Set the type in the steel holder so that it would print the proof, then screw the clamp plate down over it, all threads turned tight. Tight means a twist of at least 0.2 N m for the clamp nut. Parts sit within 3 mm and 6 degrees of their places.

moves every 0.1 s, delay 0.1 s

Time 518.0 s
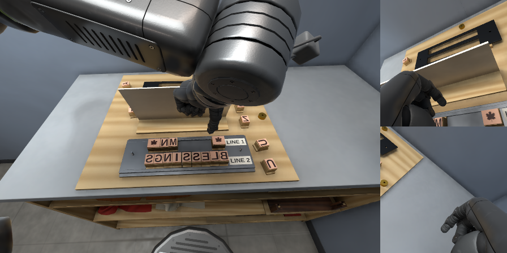C551 R608541297500600500494500600026t515519624i515575625m507543574r490540566l478539559e636542219 L504562307505600500543498410025t515481624i515425625m507457574r490459566l479461559e437502296 E507542

L459464522502477498500e473478474
L458473530502477498500e475492485
L458481535502478499500e479501494
L459489540502478499500e482504497
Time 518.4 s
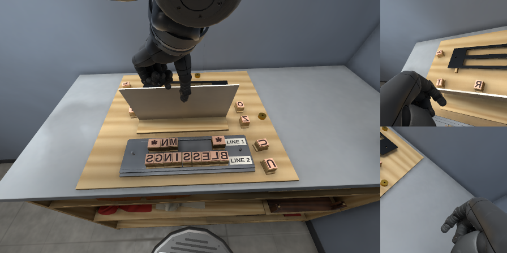C551 R608541297500600500494500600026t515519624i515575625m507543574r490540566l478539559e636542219 L488549317508600505570498429025t515481624i515425625m507457574r490459566l479461560e425493286 E507542

L460496541503478499500e489499494
L461502542504478499500e493500497
L462506543504479499500e495506504
L463513543504479499500e497512511
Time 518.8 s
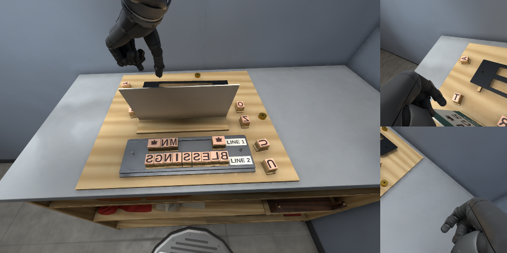C551 R608541297500600501494499600026t515519624i515575625m507543574r490540566l478539559e636542219 L470548336507599512590499457025t515481624i515425625m507457574r490459566l479461560e419495285 E507542

L464517542504479500500
L465520541504479500500
L466523540503480500500
L467526538504480500500
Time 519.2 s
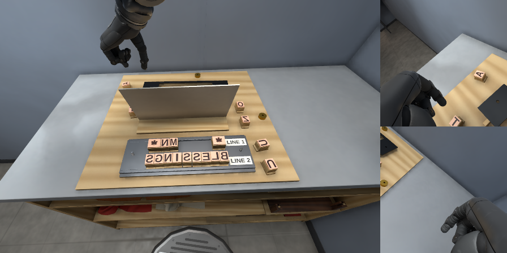C551 R608541297500600500494500600026t515519624i515575625m507543574r490540566l478539559e636542219 L455557354503598517599499485025t515481624i515425625m507457574r490459566l479461560e419502291 E507542

L468529537504480500500
L469532535504480500500
L469534533504481501500
L471535530504482501500
